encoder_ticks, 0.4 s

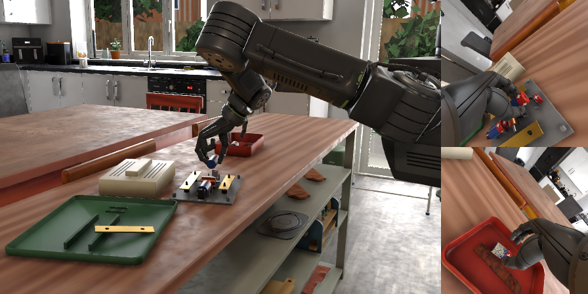R joints 86 28 -84 57 85 -54 -1, 708 -159 58, 1 0 -100, 88 48 1, 34, tips 13 16 105, 20 63 105, 5 63 105, -8 34 55, -18 33 50. L joints 117 32 -125 112 67 -75 113, 536 149 63, 0 0 -100, -87 -49 0, 19, tips 13 -23 104, 19 -54 105, 6 -54 105, -8 -36 47, -18 -35 43. Torso joints 610. Camera -144 932 346, 62 -75 -23, -76 -64 1
3024,2368,1093,2692,3016,1436,2039,34,13,16,105,20,63,105,5,63,105,-8,34,55,-18,33,50,3379,2411,630,3319,2815,1197,3329,19,13,-23,104,19,-54,105,6,-54,105,-8,-36,47,-18,-35,43,610

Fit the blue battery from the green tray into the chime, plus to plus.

3023,2368,1093,2692,3016,1437,2039,34,13,16,105,20,63,105,5,63,105,-8,34,55,-18,33,50,3376,2377,592,3304,2815,1216,3360,4,15,-44,97,18,-42,101,5,-45,102,-8,-35,47,-18,-34,44,611
